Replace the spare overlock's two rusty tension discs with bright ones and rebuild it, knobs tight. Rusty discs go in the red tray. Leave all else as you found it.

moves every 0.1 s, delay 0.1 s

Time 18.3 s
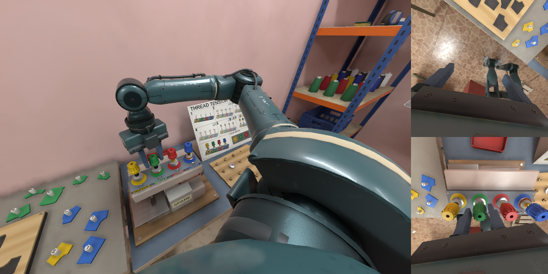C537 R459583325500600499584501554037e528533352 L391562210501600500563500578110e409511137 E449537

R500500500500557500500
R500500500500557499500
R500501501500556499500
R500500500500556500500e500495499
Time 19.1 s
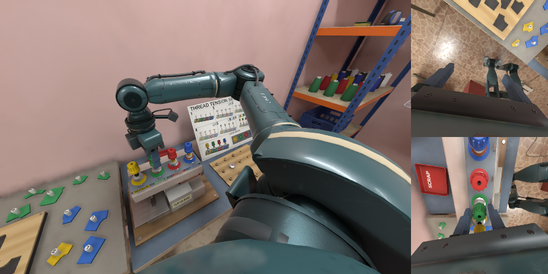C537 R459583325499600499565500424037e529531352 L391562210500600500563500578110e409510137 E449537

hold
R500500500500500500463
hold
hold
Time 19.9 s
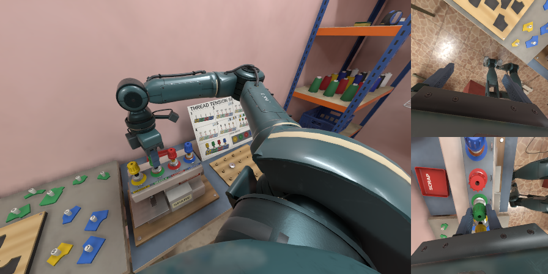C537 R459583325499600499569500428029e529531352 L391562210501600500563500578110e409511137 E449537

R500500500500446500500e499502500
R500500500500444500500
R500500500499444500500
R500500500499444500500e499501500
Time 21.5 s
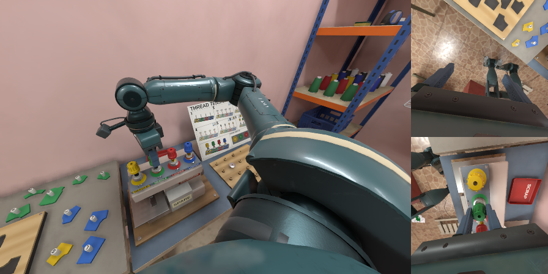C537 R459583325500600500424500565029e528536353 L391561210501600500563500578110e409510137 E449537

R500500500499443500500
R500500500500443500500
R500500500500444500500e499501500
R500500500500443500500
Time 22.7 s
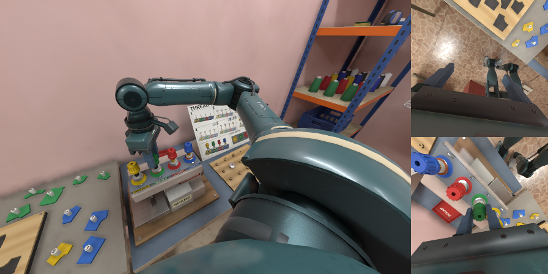C537 R459583325500600500514500401029e528538353 L391562210501600500563500578110e409510137 E449537

hold
hold
R500501500500500500510
R500501500500500500508
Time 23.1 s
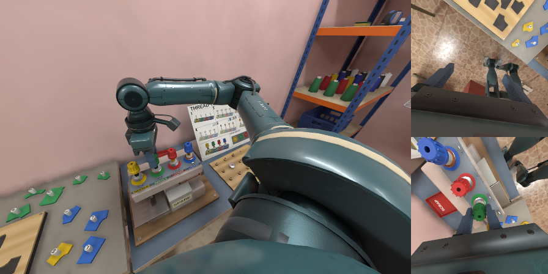C537 R459583325499600500519500402029e528538353 L391562210501600500563500578110e409510137 E449537

hold
hold
R500499500499512500500
R500499500500534499500
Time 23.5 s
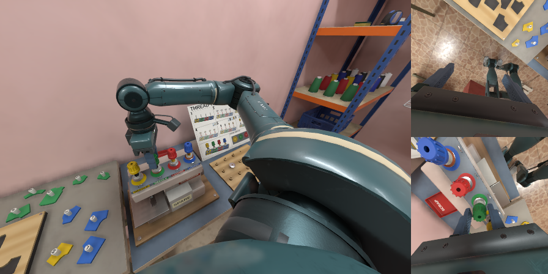C537 R459583325499600500513500401037e528538353 L391562210501600500563500578110e409510137 E449537

R500500500500551499500
R500500500500556500500
R500500500500556500500e502496500
R500500500500556499500
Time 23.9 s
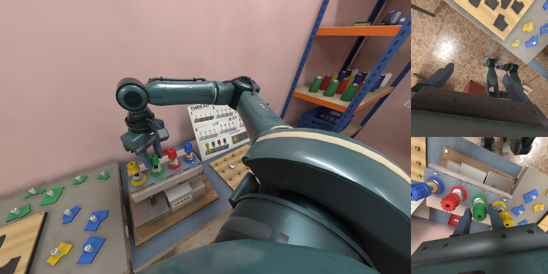C537 R459583325500600499440499420037e528538353 L391561210501600500563500578110e409510137 E449537

R500500500500557499500
R500500500500557499500
R500500500501556500500e501496500
R500500499501557500500
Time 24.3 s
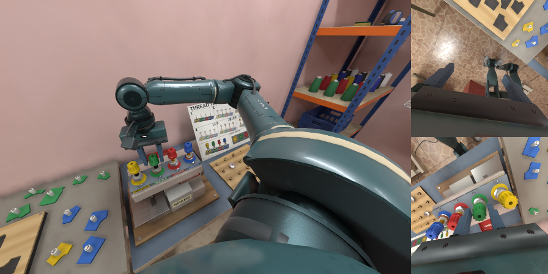C537 R459583325500600499401500489037e527537353 L391561210500600500563500578110e409510137 E449537

R500500500500557499500
R500500500500556499500e500498500
R500500500500556500500
R500500500500556500500e503496500
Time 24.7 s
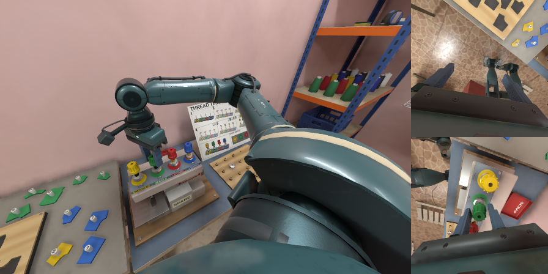C537 R459583325500600499425501566037e528536353 L391562210501600500563500578110e409510137 E449537

R500500500500557500500
R500500500500557499500
R500500500500556499500e501497500
R500500500500556499500
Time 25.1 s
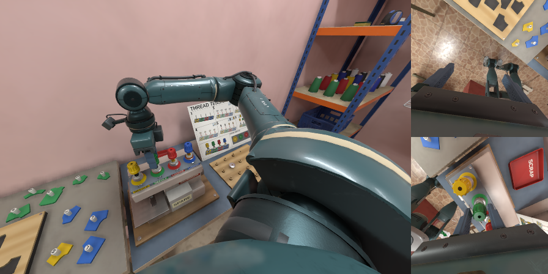C537 R459583325500600499497501600037e528535353 L391561210501600500563500578110e409510137 E449537

R500500500500556500500
R500500500500557500500e501494499
R500500500500557500500
R500499500500556500500
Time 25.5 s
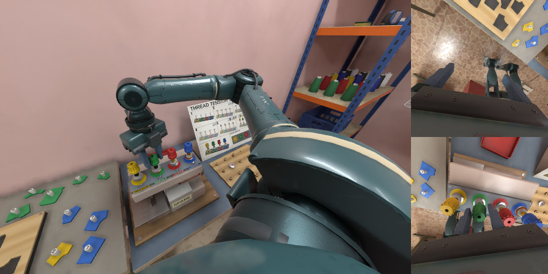C537 R459583325499600499571501570037e528533352 L391561210501600500563500578110e409510137 E449537

R500500500500556499500
R500500500500557499500
R500500500500557500500e500495499
R500500500501556500500
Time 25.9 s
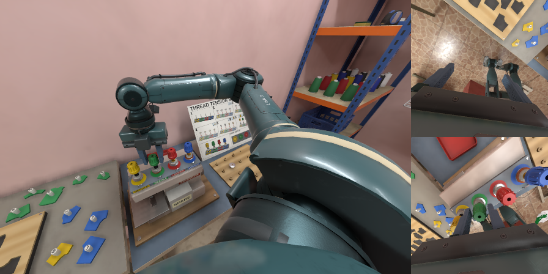C537 R459583325500600499600500495037e529532352 L391561210501600500563500578110e409510137 E449537

R500500500501556500500
R500500500500556499500
R500500500500545500500e500495499
R500500500500523500500
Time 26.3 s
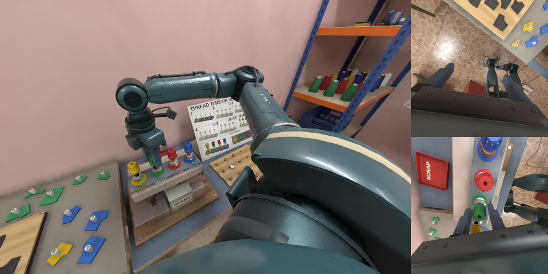C537 R459583325500600500569500428037e528530352 L391562210501600500563500578110e409510137 E449537

hold
hold
R500500500500500500463
hold
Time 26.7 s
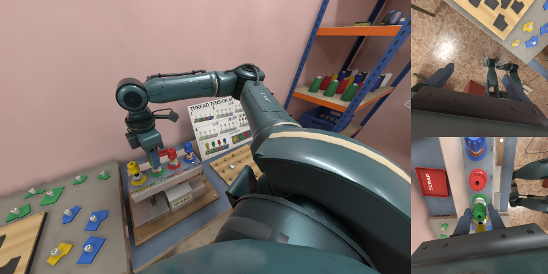C537 R459583325500600500565500424033e529530352 L391561210501600500563500578110e409510137 E449537

hold
R500500500
R500500500500496500500
R500500500500477500500
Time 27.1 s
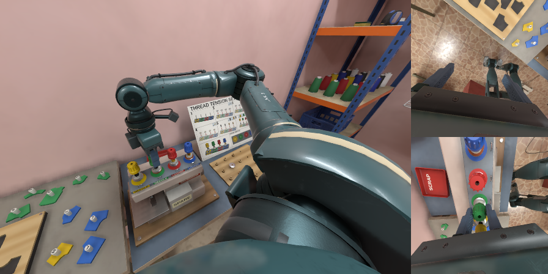C537 R459583325500600500567500425029e529530352 L391561210501600500563500578110e409510137 E449537

R500500500500456500500
R500500500499446500500
R500500500499444500500e500501500
R500500500499443500500
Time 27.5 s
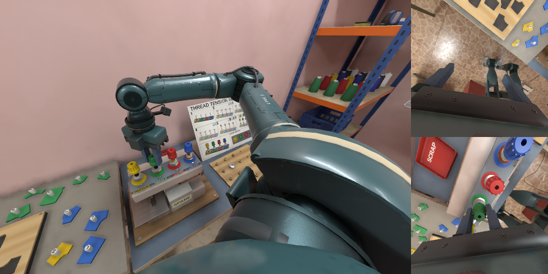C537 R459583325500600499599500486029e528532352 L391561210501600500563500578110e409510137 E449537

R500500500500443501500
R500500500500443501500
R500500500500444501500
R500500500499444501500e500501500
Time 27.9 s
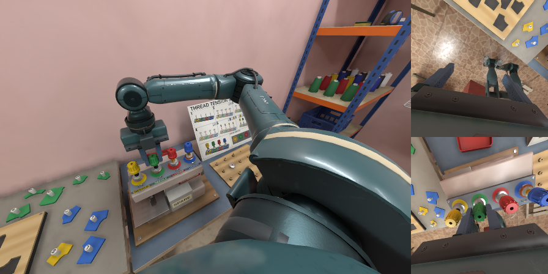C537 R459583325500600499577500564029e528533352 L391561210501600500563500578110e409510137 E449537

R500500500499443500500
R500500500499443501500
R500500500499443501500
R500500500499444501500
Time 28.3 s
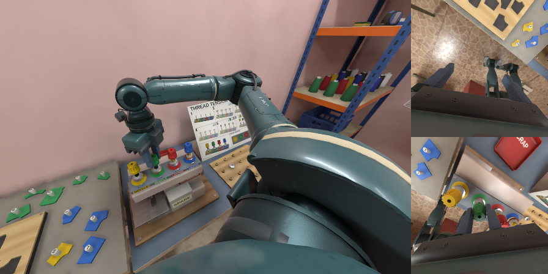C537 R459583325500600499506501600029e528535353 L391562210501600500563500578110e409511137 E449537

R500500500499444500500e499502500
R500500500499444500500
R500500500499443500500
R500500500499443501500e501501500
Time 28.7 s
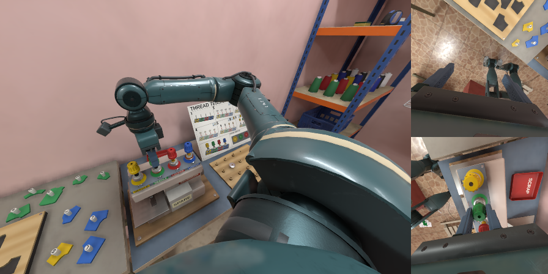C537 R459583325500600500431501572029e527536353 L391561210501600500563500578110e409510137 E449537

R500500500499443501500
R500500500500443500500
R500500500500443500500
R500500500500443500500e499501500
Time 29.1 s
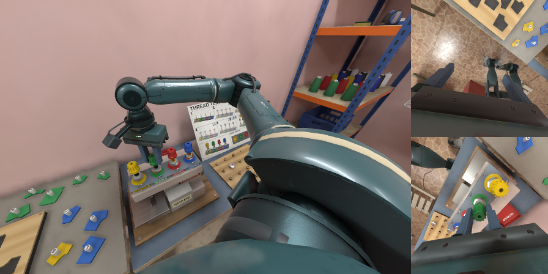C537 R459582325500600500400500509029e527536353 L391561210501600500563500578110e409510137 E449537

R500500500500444501500
R500500500500444501500
R500500500499443501500
R500500500499443501500e501502500
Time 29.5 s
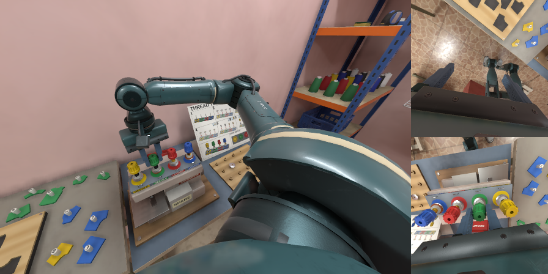C537 R459583325500600500433500426029e527538353 L391561210501600500563500578110e409510137 E449537

R500500500499444501500
R500500500499443501500
R500500500499447501500e501502500
R500500500499466501500
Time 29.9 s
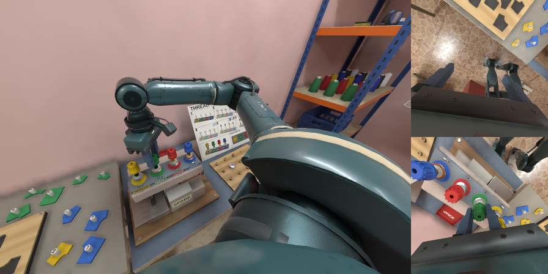C537 R459583325500600500507500400029e527539353 L391561210501600500563500578110e409510137 E449537

hold
hold
hold
R500500500500500500510
R500500500500500500509
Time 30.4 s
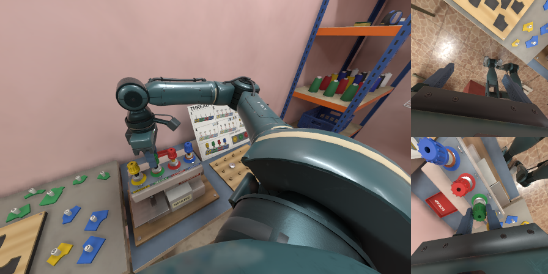C537 R459583325499600500518500402029e527539353 L391562210501600500563500578110e409510137 E449537

hold
hold
R500500500499512500500
R500500500499534500500
